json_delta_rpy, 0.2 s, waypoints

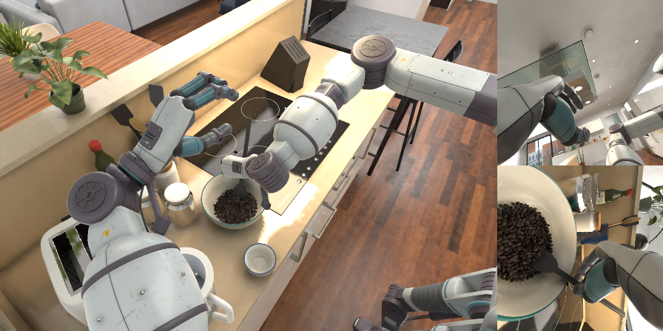R 738 51 114, 28 -71 -65, 92 40 -4, 7, tips 22 44 153, 30 72 154, 6 72 155. L 617 255 522, -17 -94 -29, -6 31 -95, 47, tips 21 -24 153, 30 -91 154, 6 -91 155. Camera 328 578 861, 39 -54 -75, -81 -59 0

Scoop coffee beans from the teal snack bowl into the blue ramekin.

{"right": {"position": {"x": -13.4, "y": 37.7, "z": -30.7}, "rotation": {"roll": 19.6, "pitch": 6.9, "yaw": 1.3}, "grip": 0.00, "thumb": {"thumb_x": 4.1, "thumb_y": 32.9, "thumb_z": -14.0}, "index": {"index_x": -1.1, "index_y": -20.6, "index_z": -8.9}, "middle": {"middle_x": 1.0, "middle_y": -11.7, "middle_z": -5.3}}, "left": {"position": {"x": -0.3, "y": 0.0, "z": 0.0}, "grip": 0.40, "thumb": {"thumb_x": 0.1, "thumb_y": -0.1, "thumb_z": 0.0}, "index": {"index_x": 0.0, "index_y": -0.1, "index_z": 0.0}, "middle": {"middle_x": -0.5, "middle_y": -0.1, "middle_z": -0.3}}}
